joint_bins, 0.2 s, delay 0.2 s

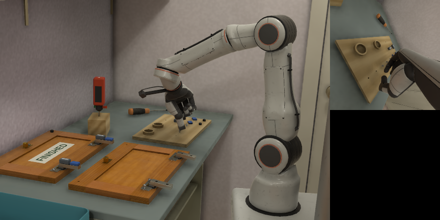R joints 30 1 118 -66 72 49, 375 -346 844, -35 -2 -94, 13 -99 -2, 3, tips 25 49 155, 26 85 157, 8 61 105, -14 57 93, -30 55 84. Torso joints 317. Camera 274 1383 1391, 10 -96 -26, -99 -11 3

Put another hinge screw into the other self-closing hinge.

133 132 127 128 120 128 6 128 128 128 128 128 128 128 128 128 128 128 128 128 128 128 128
